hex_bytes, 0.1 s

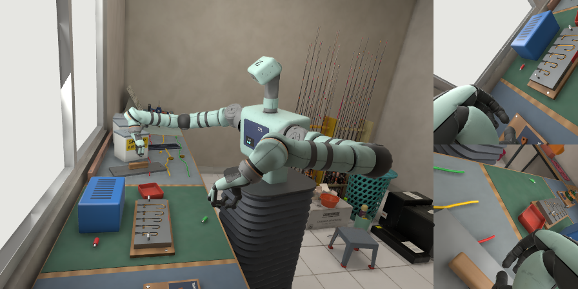R -344 481 1263, -11 98 15, 57 18 -80, 1, tips 15 29 90, 15 50 92, 6 36 62. L 57 352 600, 0 100 0, 100 0 4, 1, tips 15 -29 90, 15 -50 92, 5 -36 62. Base. Camera 569, 3 29 96, 99 -12 0

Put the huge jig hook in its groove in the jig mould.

7FD7FF84B800800800FBB8008008008008008008008008008037FE7FF800800800FCA800800800800800800800800800800800800
